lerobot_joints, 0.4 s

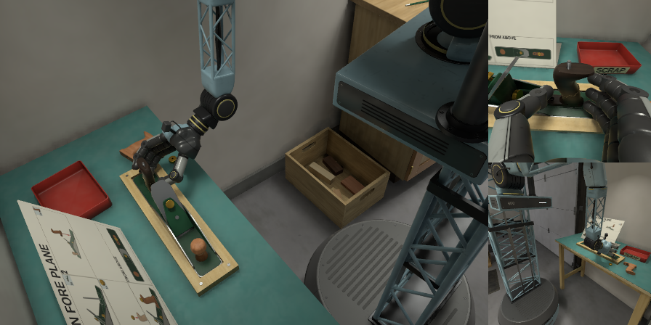R joints -16 76 13 105 -60 -51 82, 562 499 74, 10 88 -46, 99 -11 0, 60, tips 0 -43 176, 30 40 178, 0 40 178, -30 40 178. Torso joints 729. Base. Camera -190 749 923, 53 -41 -75, -68 -73 -8
{"j1.pos": -16.0, "j2.pos": 75.6, "j3.pos": 13.2, "j4.pos": 105.5, "j5.pos": -59.6, "j6.pos": -51.4, "j7.pos": 82.0, "grip.pos": 39, "thumb_x.pos": 0.0, "thumb_y.pos": -42.8, "thumb_z.pos": 176.2, "index_x.pos": 30.3, "index_y.pos": 40.3, "index_z.pos": 177.9, "middle_x.pos": 0.0, "middle_y.pos": 40.4, "middle_z.pos": 177.9, "ring_x.pos": -30.3, "ring_y.pos": 39.8, "ring_z.pos": 178.0, "t1.pos": 729.2, "forward.pos": 0.0, "left.pos": 0.0, "turn_left.pos": 0.0}

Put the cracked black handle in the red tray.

{"j1.pos": -16.2, "j2.pos": 75.8, "j3.pos": 13.3, "j4.pos": 105.1, "j5.pos": -59.2, "j6.pos": -51.3, "j7.pos": 81.9, "grip.pos": 18, "thumb_x.pos": 0.0, "thumb_y.pos": -25.2, "thumb_z.pos": 176.3, "index_x.pos": 30.3, "index_y.pos": 22.6, "index_z.pos": 177.9, "middle_x.pos": 0.0, "middle_y.pos": 22.7, "middle_z.pos": 177.9, "ring_x.pos": -30.3, "ring_y.pos": 36.6, "ring_z.pos": 178.2, "t1.pos": 729.2, "forward.pos": 0.0, "left.pos": 0.0, "turn_left.pos": 0.0}
